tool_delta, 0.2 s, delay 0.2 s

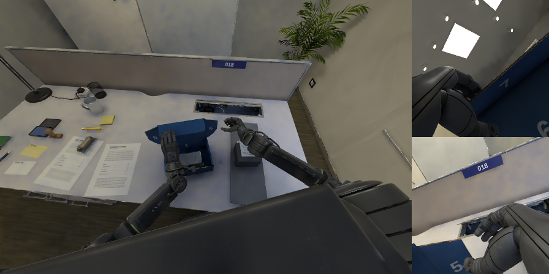R 88 507 405, -81 47 36, 41 0 91, 33, tips 13 17 104, 18 62 105, 3 63 105, -10 63 102, -23 65 92. L -145 505 340, -20 17 97, 3 99 -17, 40, tips 12 -13 105, 18 -66 105, 3 -65 105, -11 -67 102, -23 -68 92. Base. Camera 1459, 0 83 55, 100 0 0

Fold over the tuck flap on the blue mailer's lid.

R500500500500500500501t500500500i500500500m500500500r500500500l500500500 L477501454485508481499t500500500i500501500m500502500r500500500l500500500 B500500500
